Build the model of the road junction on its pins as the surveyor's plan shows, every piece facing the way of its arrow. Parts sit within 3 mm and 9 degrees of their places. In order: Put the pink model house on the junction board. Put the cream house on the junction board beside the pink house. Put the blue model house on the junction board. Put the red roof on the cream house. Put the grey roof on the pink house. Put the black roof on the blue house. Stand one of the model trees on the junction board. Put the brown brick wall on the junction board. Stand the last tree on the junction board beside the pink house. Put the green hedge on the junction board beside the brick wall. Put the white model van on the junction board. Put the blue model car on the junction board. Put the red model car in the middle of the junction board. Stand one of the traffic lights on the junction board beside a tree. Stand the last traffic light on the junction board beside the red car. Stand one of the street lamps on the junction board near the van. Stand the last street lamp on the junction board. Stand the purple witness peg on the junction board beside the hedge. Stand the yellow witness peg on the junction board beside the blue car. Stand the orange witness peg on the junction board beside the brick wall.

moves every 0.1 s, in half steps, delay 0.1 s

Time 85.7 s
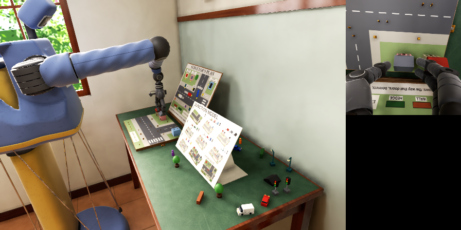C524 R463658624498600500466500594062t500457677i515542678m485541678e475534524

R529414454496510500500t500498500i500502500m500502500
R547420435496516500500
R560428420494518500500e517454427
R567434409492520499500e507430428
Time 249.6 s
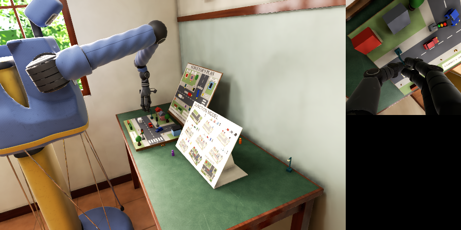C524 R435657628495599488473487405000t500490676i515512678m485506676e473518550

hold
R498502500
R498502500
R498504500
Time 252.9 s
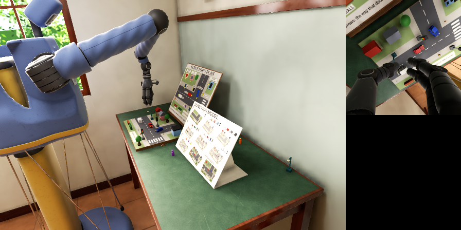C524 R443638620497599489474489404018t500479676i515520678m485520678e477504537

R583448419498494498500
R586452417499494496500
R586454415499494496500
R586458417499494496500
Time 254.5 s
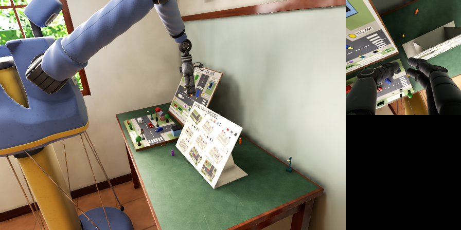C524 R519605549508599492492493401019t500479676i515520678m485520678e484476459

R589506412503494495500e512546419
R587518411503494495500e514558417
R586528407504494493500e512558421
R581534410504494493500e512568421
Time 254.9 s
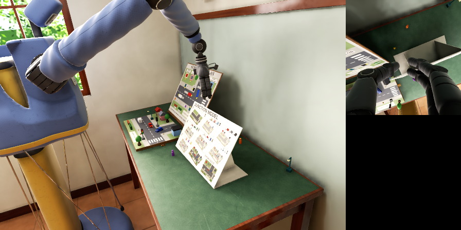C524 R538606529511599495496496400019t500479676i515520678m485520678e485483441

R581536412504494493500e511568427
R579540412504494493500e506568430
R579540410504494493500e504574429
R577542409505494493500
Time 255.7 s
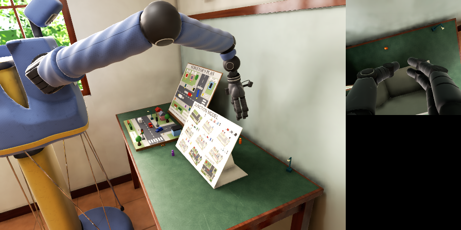C524 R573624491518598503505502400019t500479676i515520678m485520678e486509413

R579542412505494493500
R578544414505494493500
R578546414505494493500
R578550416505494493500e509542504
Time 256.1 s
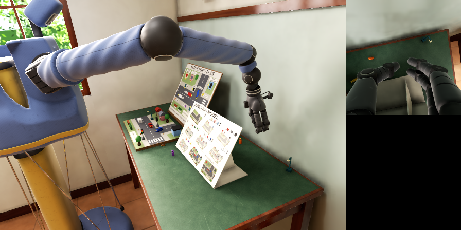C524 R591634472520598507510505401019t500479676i515520678m485520678e486518407

R576552417505494493500
R565552431504496493500
R552550445504496493500
R536542462
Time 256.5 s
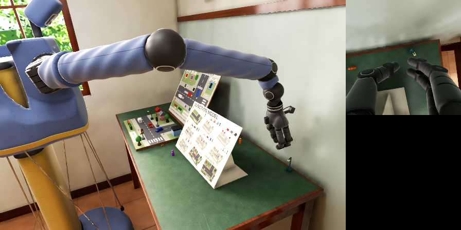C524 R607646454523597511514508401019t500479676i515520678m485520678e488526409

R523530476
R510516492501500496500
R500506498
R498496502
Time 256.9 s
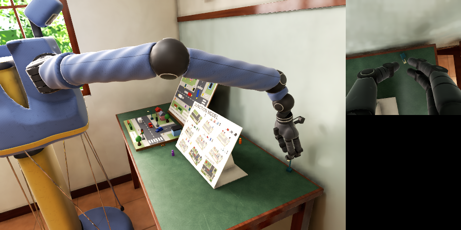C524 R613653448524596513515509402019t500479676i515520678m485520678e490532411

hold
hold
hold
hold
R496494501
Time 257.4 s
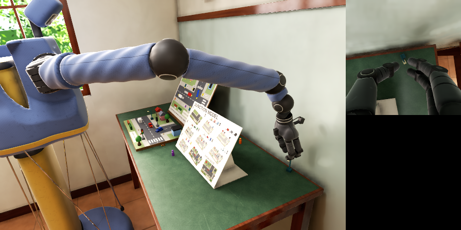C524 R613654448525596513516509402019t500479676i515520678m485520678e490532410

hold
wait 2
R497506504
R499516504
R500530502
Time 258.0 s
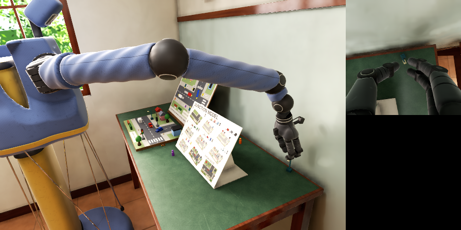C524 R613654448525596513516509402019t500479676i515520678m485520678e490532410

R498538502
R496534501500502498500
R496520501
R496508501
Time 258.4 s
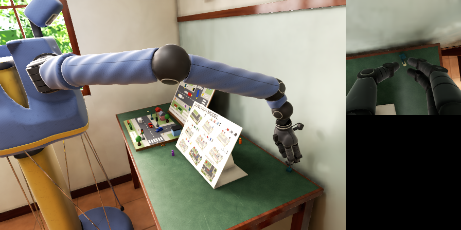C524 R613662448525596513515509402019t500479676i515520678m485520678e491537412

hold
hold
Rt500504500i500495500m500496500
Rt500505500i500494500m500495500
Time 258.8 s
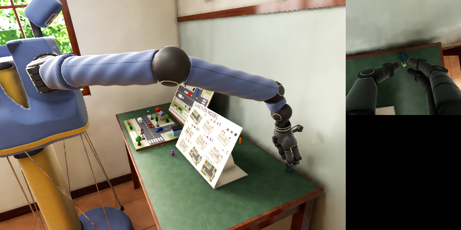C524 R613663448526596513515509401019t500479676i515520678m485520678e491538412

Ri500494499m500495500
Rt500505500i500494499m500495500
Rt500505500i500494500m500495500
Rt500505500m500495500
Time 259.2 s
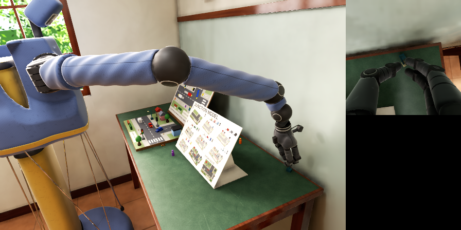C524 R613663448526596513515509402005t500485676i515512678m485514678e491538412

Rt500499500i500501500m500495500
Rt500501500i500498499m500499500
Rt500504498i500495498m500499499
Rt500507497i500493498m500497498
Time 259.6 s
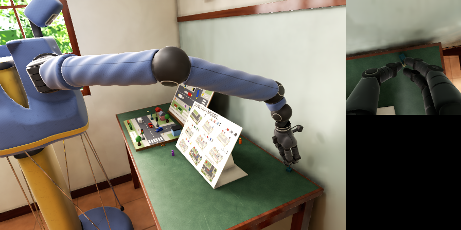C524 R613663448526596513515509402002t500486677i515512678m485510678e491538411

Rt500507497
hold
Ri500493497
hold
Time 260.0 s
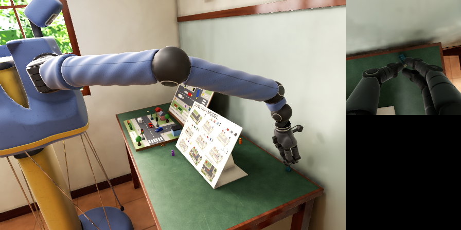C524 R613663448526596513515509402000t500489676i515511679m485507676e491538412

hold
R496482501
R493464503
R486438509500506500500
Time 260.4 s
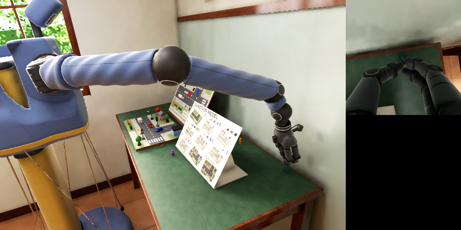C524 R613661448526596513515509402000t500489676i515511678m485507676e490537411

R472420517498514502500
R455408534498526500500e483470472
R439404549500536500500e482478468
R426408557500542500500e483472474
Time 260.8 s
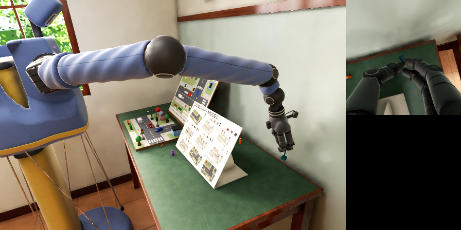C524 R606645453528596509501509400000t500489676i515511678m485507676e487530405

R420414562500546502500
R417420567500548502500
R417422569500550502500
R418428565498548502500e508458530
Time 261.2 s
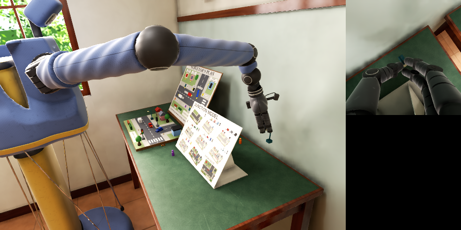C524 R591628466530595500469510405000t500489676i515511678m485507676e483522399

R422432562498546502500e512452541
R422430564498548502500e515456548
R415428567499550504500e516462552
R413428570499550504500e517456560
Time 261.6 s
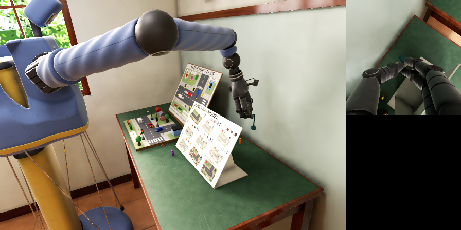C524 R575613478529595489439510421000t500489676i515511678m485507676e483513404

R415430569497550504500e512430574
R415430569498552502500e502396590
R411430570498554502500e493382598
R404432571498556502500e488386604
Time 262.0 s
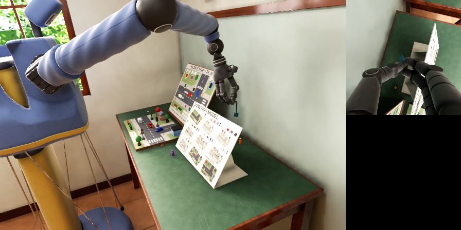C524 R557600492523595480415510448000t500489676i515511678m485507676e484498417

R402440570497556504500e484400603
R398456569497558504500e477404606
R393476568499560504500e468404610
R391496568500562502500e471420606
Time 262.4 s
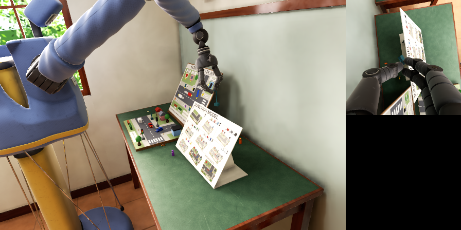C524 R537590506513595472401510486000t500489676i515511678m485507676e480475437

R391516566500560502500e484454591
R395534567499558504500e507496567
R397546565501558504500e525530548
R400554564501556504500e536546536
